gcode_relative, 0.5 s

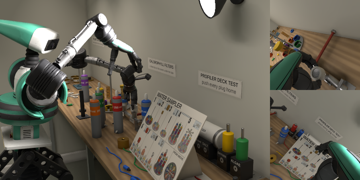R 353 -296 387, 0 0 -100, 100 0 0, 96, tips 15 -12 123, 21 106 124, 4 106 125, -13 107 122, -28 104 102. L 551 82 115, -5 -7 -100, -48 -87 9, 30, tips 13 -25 124, 23 -72 125, 6 -69 125, -9 -40 58, -21 -40 53. Base. Camera -139 -1523 623, 39 89 -23, 91 -41 -4

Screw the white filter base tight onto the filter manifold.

T2 G91 G1 X-0.5 Y-0.6 Z-0.8 A0.1 B-0.4 C-61.1 S15.5
T2 M100 (thumb) 1.1 -1.1 -0.1
T2 M100 (ring) -0.9 -0.7 -0.7
